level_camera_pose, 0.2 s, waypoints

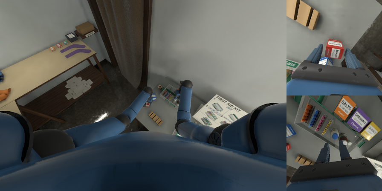R 326 817 408, 0 100 2, 100 0 7, 32. L 36 875 382, 0 100 0, -90 0 44, 72. Base. Camera 938, 0 88 47, 100 0 0
R581704352500600502600500507032 L509719345500600500410500544072 B500500500

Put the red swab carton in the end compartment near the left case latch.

L509719345500600500410500544047
